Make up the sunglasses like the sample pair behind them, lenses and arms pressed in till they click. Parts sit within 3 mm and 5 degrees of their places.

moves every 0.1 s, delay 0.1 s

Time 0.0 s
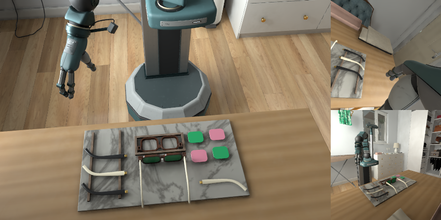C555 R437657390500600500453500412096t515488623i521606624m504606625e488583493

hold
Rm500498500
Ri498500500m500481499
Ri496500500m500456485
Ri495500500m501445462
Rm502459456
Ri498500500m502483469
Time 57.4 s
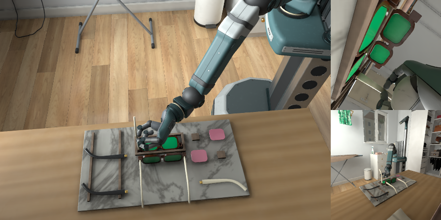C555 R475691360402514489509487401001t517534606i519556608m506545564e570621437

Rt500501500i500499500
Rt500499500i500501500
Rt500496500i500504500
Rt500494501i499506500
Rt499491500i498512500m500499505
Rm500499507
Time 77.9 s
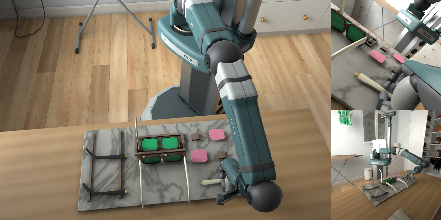C555 R544709331487599499498500600000t518535606i519556608m506543567e539632387

R492449479485512504500
R490451473482515504500m500501499
R490454472482517504500
R490458472482518504500
R490462471482518503500
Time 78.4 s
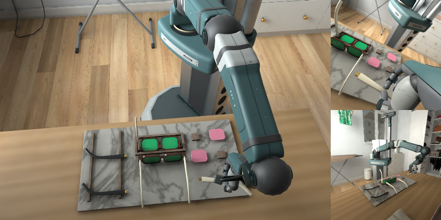C555 R539683319478595478519527594001t518535606i519556608m506544564e535615390

R491468473483516501500
R492475476485514501500
R493481481488512500500
R494487486491509500500
R497492492494505500500
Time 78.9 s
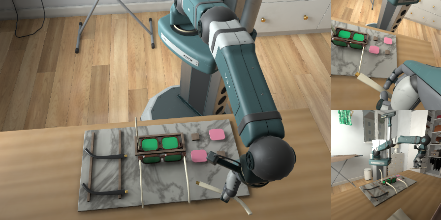C555 R534667305466585460543551574001t518535606i519556608m506544564e532610391

hold
hold
hold
B498500497
B493500488
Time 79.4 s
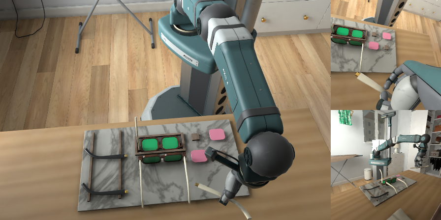C555 R533665303464583458546555570001t518535606i519556608m506544564e532609392

B485500474
R499500501 B477501460
B470501449
R498499500 B464502440
B459502432
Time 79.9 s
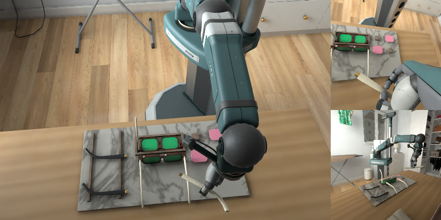C555 R521666310460583462553555564001t518535606i519556608m506544564e529609398

B456503426
R500500501 B455503424
B455503424
B456503427
B459503431
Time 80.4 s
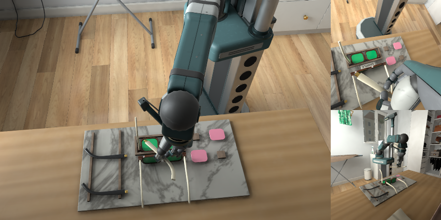C555 R493665334450583475570555546001t518535606i519556608m506544564e527609418

B464502439
B470502450
R501500499 B477501461
B484501473
R501500499 B492501487
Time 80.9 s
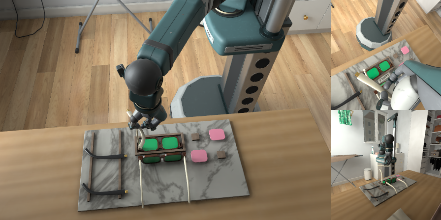C555 R480665353447583485577555532001t518535606i519556608m506544564e529609427

R501500499 B495501495
B490501497
B480501494
B469501492
B460501490
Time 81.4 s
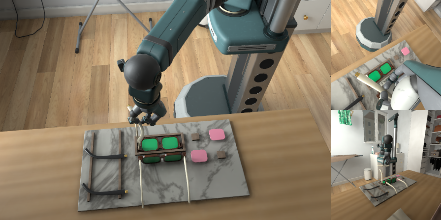C555 R482665358446583487578555529001t518535606i519556608m506544564e535609430

B452501488
B445501486
B439501484
B435501482
B432501480
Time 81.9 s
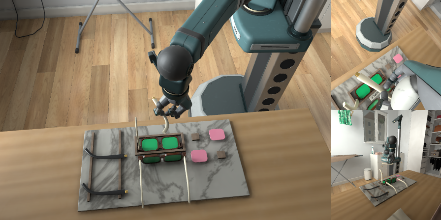C555 R503665364446583490580555525001t518535606i519556608m506544564e561609434

B430501479
B429502479
B431501479
R499500501 B434501481
R500500500 B439501482
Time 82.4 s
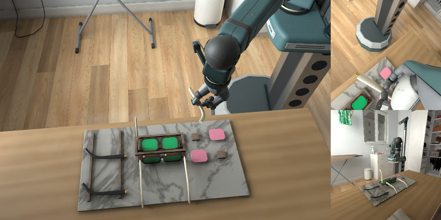C555 R527665371445583494581555519001t518535606i519556608m506544564e587609436

B444501483
B451501486
B459501488
B468500491
B478500495
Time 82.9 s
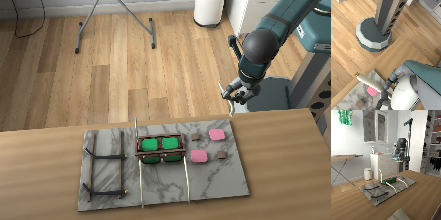C555 R549665376445583498582555513001t518535606i519556608m506544564e614609437

B488500497
hold
hold
hold
hold
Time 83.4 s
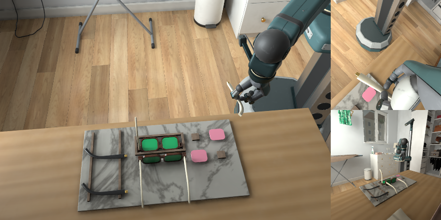C555 R553665376445583498582555513001t518535606i519556608m506544564e617609437

hold
hold
hold
hold
R494503497496505503500
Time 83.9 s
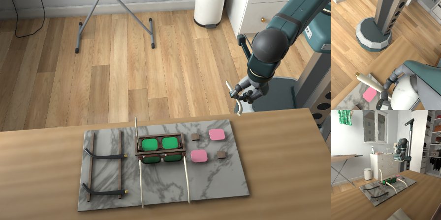C555 R552665376445583498582555513001t518535606i519556608m506544564e617609437

R487506494493511507500
R482508492490514509500
R479510491487516510500
R478510491486517510500
R478510491485517510500t501504497i500497499
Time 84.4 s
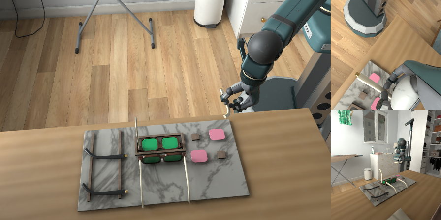C555 R542670372432573499572567482001t518535606i519556608m506544564e617605439

R478510490485516509500
R479509490484516508500
R480510491484516508500
R481510492483516507500
R481510493482515507500
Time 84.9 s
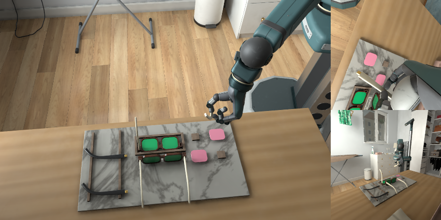C555 R531675368422563502551565444001t518535606i518557609m506544564e616603442

R481510493482515507500
R481510493482514506500
R481510492481514505500
R481511492480513505500
R480512493480512505500
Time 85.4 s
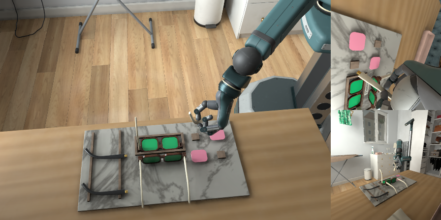C555 R520680364417556504526545415001t518535606i518557609m506544564e614605443

R478514492481511504500
R476516491483510503500
R477517490487507503500
R480517489492504502500
R486513491496502501500t500503499i501496498
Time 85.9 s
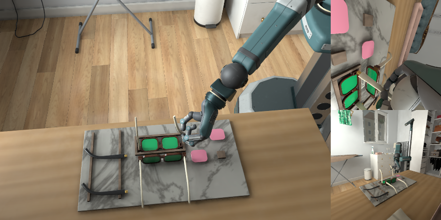C555 R509687360415552503511523403001t518535606i518557609m506544564e610614441

R491509494
R496503497
Rt500504498i501495497
R500500499
hold
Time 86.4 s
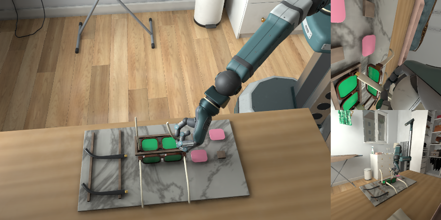C555 R506690358414552502510521403001t518534606i519556608m506544564e607624440

hold
R499501499501500500500
R497502498502500499500
R496504498
R497504499
